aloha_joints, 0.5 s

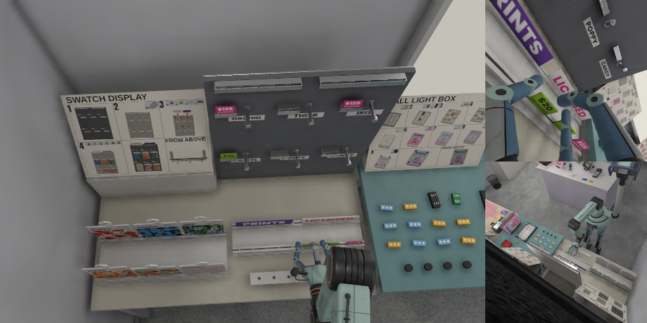R joints 9 75 121 -9 -101 57, 515 -50 75, 98 0 -18, 9 -87 49, 50, tips 0 -49 146, -6 -3 134, -38 22 147. Torso joints 309. Base. Camera 207 200 1425, 41 -2 -91, -5 -100 0
[0.161, 1.312, 2.111, -0.163, -1.760, 1.002, 0.35, 0.000, -0.049, 0.146, -0.006, -0.003, 0.134, -0.038, 0.022, 0.147, 0.309, 0.000, 0.000, 0.000]

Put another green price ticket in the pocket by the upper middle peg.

[0.168, 1.363, 2.064, -0.170, -1.763, 0.999, 0.35, 0.000, -0.050, 0.147, -0.005, -0.003, 0.134, -0.038, 0.022, 0.147, 0.309, 0.000, 0.000, 0.000]
